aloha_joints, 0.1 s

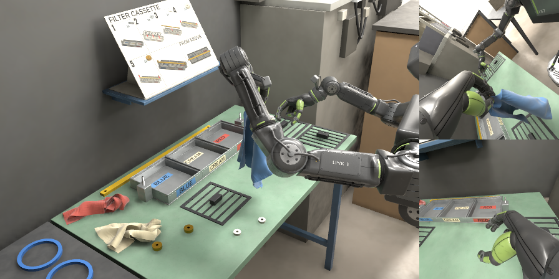R joints 36 51 -20 105 65 -62 58, 557 -236 144, 16 69 -70, 97 -25 -2, 54, tips 15 12 125, 24 81 125, 6 82 125, -10 40 66, -21 39 60. L joints 98 31 -46 65 111 -107 -57, 507 161 372, 18 -12 -98, 24 97 -7, 0, tips 15 -45 121, 23 -56 124, 7 -55 124, -10 -43 56, -22 -42 51. Torso joints 364. Base. Camera -14 1237 915, 48 -74 -48, -85 -52 -5
[1.707, 0.536, -0.810, 1.127, 1.932, -1.863, -1.002, 0.00, 0.015, -0.045, 0.121, 0.023, -0.056, 0.124, 0.007, -0.055, 0.124, -0.010, -0.043, 0.056, -0.022, -0.042, 0.051, 0.630, 0.887, -0.350, 1.832, 1.130, -1.084, 1.010, 0.56, 0.015, 0.012, 0.125, 0.024, 0.081, 0.125, 0.006, 0.082, 0.125, -0.010, 0.040, 0.066, -0.021, 0.039, 0.060, 0.364, 0.000, 0.000, 0.000]

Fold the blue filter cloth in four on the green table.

[1.721, 0.501, -0.855, 1.126, 1.952, -1.860, -1.064, 0.00, 0.019, -0.063, 0.112, 0.021, -0.045, 0.120, 0.005, -0.046, 0.119, -0.010, -0.043, 0.057, -0.021, -0.042, 0.051, 0.610, 0.871, -0.337, 1.814, 1.187, -1.050, 0.964, 0.55, 0.015, 0.014, 0.125, 0.024, 0.082, 0.125, 0.006, 0.082, 0.125, -0.010, 0.040, 0.065, -0.022, 0.039, 0.060, 0.365, 0.000, 0.000, 0.000]
